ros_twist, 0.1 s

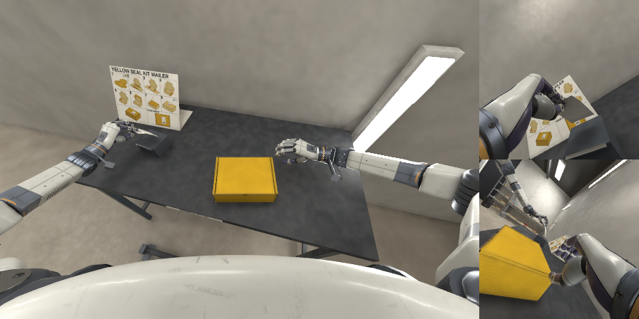R 526 -175 141, 19 69 -70, 17 68 72, 41, tips 15 19 125, 21 75 126, 4 75 125, -12 76 122, -27 78 109. L 642 464 187, 77 -30 -56, -52 21 -83, 0, tips 15 -41 124, 20 -51 126, 4 -53 126, -13 -48 121, -27 -49 109. Base. Head 0 54. Camera 126 1 677, 59 0 -81, 0 -100 0

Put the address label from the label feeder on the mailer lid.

right_twist: {linear: {x: 0.000, y: 0.000, z: 0.000}, angular: {x: 0.00, y: 0.00, z: 0.00}}
right_gripper: {position: 0.041}
right_thumb: {thumb_x: 0.000, thumb_y: 0.000, thumb_z: 0.000}
right_index: {index_x: 0.000, index_y: 0.000, index_z: 0.000}
right_middle: {middle_x: 0.000, middle_y: 0.000, middle_z: 0.000}
right_ring: {ring_x: 0.000, ring_y: 0.000, ring_z: 0.000}
right_little: {little_x: 0.000, little_y: 0.000, little_z: 0.000}
left_twist: {linear: {x: -0.077, y: -0.205, z: 0.012}, angular: {x: 0.00, y: 0.01, z: 0.17}}
left_gripper: {position: 0.000}
left_thumb: {thumb_x: 0.000, thumb_y: 0.000, thumb_z: 0.000}
left_index: {index_x: 0.000, index_y: 0.000, index_z: 0.000}
left_middle: {middle_x: 0.000, middle_y: 0.000, middle_z: 0.000}
left_ring: {ring_x: 0.000, ring_y: 0.000, ring_z: 0.000}
left_little: {little_x: 0.000, little_y: 0.000, little_z: 0.000}
cmd_vel: {linear: {x: 0.000, y: 0.000}, angular: {z: 0.00}}
head: {pan: 0.00, tilt: 0.00}
